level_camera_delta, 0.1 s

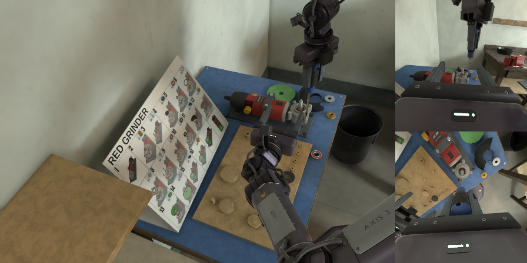R 243 674 748, 3 100 -4, 85 0 52, 33. L 154 706 658, 43 -1 90, 90 0 -43, 75. Base. Camera 898, -9 75 66, 99 12 0

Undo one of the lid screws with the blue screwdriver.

R500503500500441501468 L500500500
